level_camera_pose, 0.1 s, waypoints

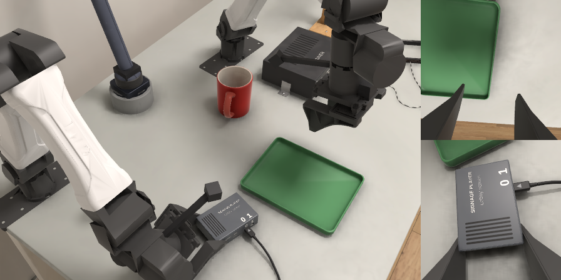R -9 676 409, 50 77 40, 62 0 -78, 65. L 205 573 592, 13 99 -8, 66 -3 75, 61. Camera 695, -1 73 68, 100 1 0
R498669352550577540562500422065 L551643398513599492566497575061

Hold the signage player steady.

R496669354548577541565500424055 L548644395510599494567498574061
